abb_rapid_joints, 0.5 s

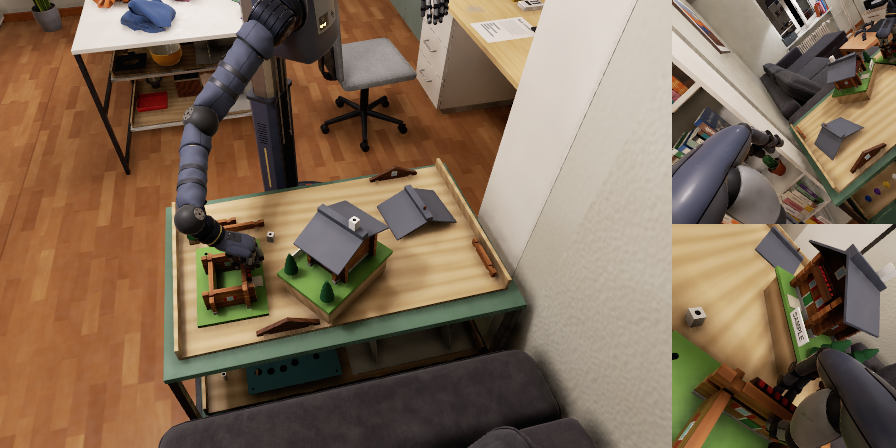R joints -31 47 52 57 91 -81 -104, 205 -691 109, 7 -9 -99, 80 59 0, 21, tips 15 27 125, 24 63 126, 6 63 125, -10 43 56, -22 42 51. L joints 30 66 -6 135 99 -71 -6, 389 190 455, 13 -22 -97, -48 84 -26, 96, tips 15 12 123, 21 -106 124, 4 -106 125, -13 -107 122, -28 -104 102. Torso joints 795. Base. Camera 761 -1305 1144, -28 61 -74, 91 42 -1
T_ROB_R: MoveAbsJ [-30.6,47.4,51.7,57.2,91.4,-80.7,-103.9], vmax, fine, tool0;
T_ROB_R: g_MoveTo 20.8;
T_ROB_R: Set_thumb [15.3,27.3,124.7];
T_ROB_R: Set_index [23.7,62.9,126.1];
T_ROB_R: Set_middle [5.8,63.4,125.3];
T_ROB_R: Set_ring [-9.9,43.0,55.7];
T_ROB_R: Set_little [-21.9,42.3,50.7];
T_ROB_L: MoveAbsJ [30.2,65.9,-6.2,134.8,98.6,-71.2,-6.3], vmax, fine, tool0;
T_ROB_L: g_MoveTo 96.0;
T_ROB_L: Set_thumb [15.1,12.0,123.1];
T_ROB_L: Set_index [21.1,-105.7,124.2];
T_ROB_L: Set_middle [4.0,-106.2,125.3];
T_ROB_L: Set_ring [-12.5,-106.9,121.5];
T_ROB_L: Set_little [-28.1,-104.4,102.2];
Set_torso [795.1];
Set_base [0.0,0.0,0.0];

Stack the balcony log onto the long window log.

T_ROB_R: MoveAbsJ [-29.7,47.3,50.9,55.9,91.2,-80.3,-105.0], vmax, fine, tool0;
T_ROB_R: g_MoveTo 5.9;
T_ROB_R: Set_thumb [17.0,41.7,121.1];
T_ROB_R: Set_index [22.4,54.4,124.0];
T_ROB_R: Set_middle [5.7,57.6,123.4];
T_ROB_R: Set_ring [-10.2,42.4,56.0];
T_ROB_R: Set_little [-21.6,42.3,50.6];
T_ROB_L: MoveAbsJ [30.3,65.9,-6.3,134.7,98.6,-71.2,-6.3], vmax, fine, tool0;
